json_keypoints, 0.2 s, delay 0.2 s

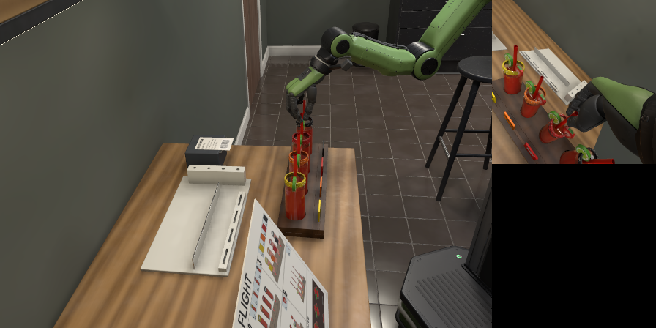R 639 -175 1053, -2 3 -100, 99 -10 -2, 0, tips 15 38 124, 24 54 125, 6 52 126, -10 40 65. Base. Camera 1083 879 1644, -21 -81 -55, -96 28 -6
{"arm": {"points": [641.0, -178.2, 1173.4, 628.6, -173.5, 1053.7, 648.4, -175.6, 1053.3], "thumb": [15.4, 38.4, 124.4], "index": [24.2, 54.1, 125.3], "middle": [6.2, 52.3, 125.5], "ring": [-9.6, 40.2, 64.9]}, "base": [0.0, 0.0, 0.000]}

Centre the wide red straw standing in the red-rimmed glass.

{"arm": {"points": [640.4, -179.1, 1169.1, 629.4, -174.7, 1049.3, 649.3, -176.8, 1049.1], "thumb": [15.4, 39.6, 124.0], "index": [23.9, 53.1, 124.9], "middle": [6.1, 50.9, 125.9], "ring": [-9.6, 40.2, 64.8]}, "base": [-0.1, 0.0, 0.000]}
